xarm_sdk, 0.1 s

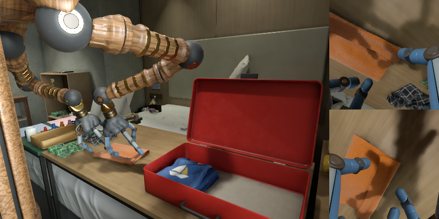R 430 15 90, 31 -4 -95, -94 14 -31, 82, tips 0 -51 179, 146 0 158, 0 51 179, -146 0 157. L 398 197 79, 35 -5 -93, -92 14 -36, 81, tips 0 51 178, 146 0 158, 0 -50 179, -145 0 158. Base. Camera -184 -768 502, 75 63 -23, 64 -77 -4
right.set_servo_cartesian([430.4, 15.2, 89.9, -161.7, 0.1, -98.3])
right.set_gripper_position(355)
right.move_thumb(0.0, -50.6, 178.6)
right.move_index(146.1, -0.1, 157.6)
right.move_middle(-0.4, 50.6, 178.6)
right.move_ring(-146.4, 0.0, 157.2)
left.set_servo_cartesian([398.2, 197.2, 78.7, -159.0, 0.1, -98.6])
left.set_gripper_position(354)
left.move_thumb(0.0, 50.6, 178.4)
left.move_index(145.7, -0.2, 157.8)
left.move_middle(-0.1, -50.2, 178.7)
left.move_ring(-145.4, 0.0, 157.9)
base.move(0.0, 0.0, 0.0)

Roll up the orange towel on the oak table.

right.set_servo_cartesian([449.7, 17.9, 91.4, -165.1, -0.1, -98.2])
right.set_gripper_position(356)
right.move_thumb(0.0, -50.8, 178.6)
right.move_index(146.0, -0.1, 157.7)
right.move_middle(-0.4, 51.0, 178.1)
right.move_ring(-146.4, 0.0, 157.4)
left.set_servo_cartesian([417.2, 199.3, 86.4, -162.9, 0.2, -98.6])
left.move_thumb(0.0, 50.8, 178.4)
left.move_index(146.3, -0.2, 157.8)
left.move_middle(-0.1, -50.5, 178.6)
left.move_ring(-145.7, 0.0, 157.6)
base.move(0.1, 0.1, 0.0)
